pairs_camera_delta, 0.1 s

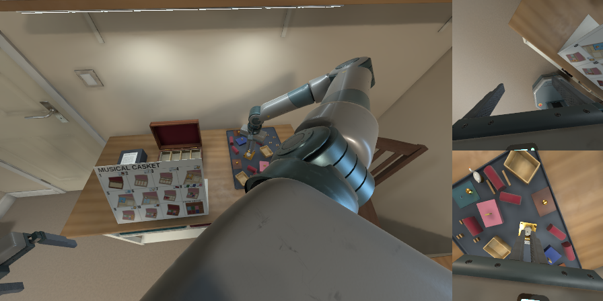R 139 0 895, -1 61 79, -88 -38 29, 14. L -551 349 462, 0 61 79, 64 -61 47, 128. Base. Head -50 52. Camera 769, 0 -61 -79

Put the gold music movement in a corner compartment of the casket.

R: position x=+1 y=+1 z=+1 rotation rx=+0.0 ry=+0.4 rz=+0.4 | L: position x=+0 y=+0 z=+0 rotation rx=+0.1 ry=+0.0 rz=+0.0 | base forward=+0 left=+0 turn_left=+0.0
